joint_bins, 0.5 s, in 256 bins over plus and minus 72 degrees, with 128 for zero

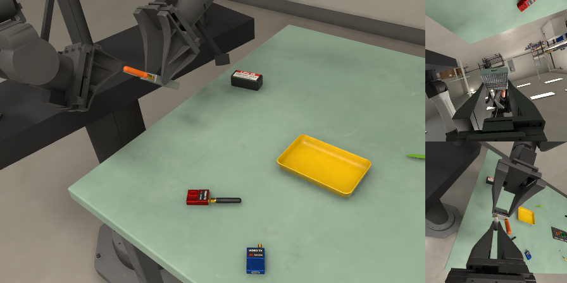R joints 9 9 103 53 43 82, 376 -95 229, 6 75 -66, 90 24 35, 8. L joints 33 9 118 -7 46 -34, 395 -34 184, 16 -92 -36, 98 9 20, 45. Camera 957 -336 566, -61 44 -66, 64 76 -9

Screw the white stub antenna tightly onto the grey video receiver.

128 119 140 124 128 188 0 128 128 128 128 128 128 119
